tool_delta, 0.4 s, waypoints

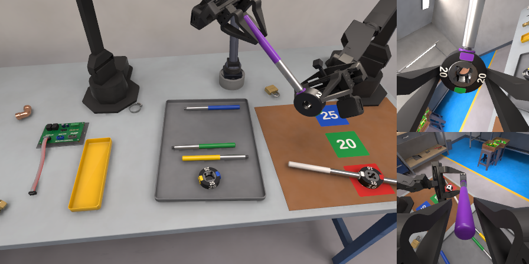R 116 269 503, 62 60 -50, -64 2 -77, 33. L 231 373 411, -65 -1 -76, -52 73 44, 59. Camera 647, -2 75 67, 100 2 0

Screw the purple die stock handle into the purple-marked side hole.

R499501500500500482500 L500500500500500500490
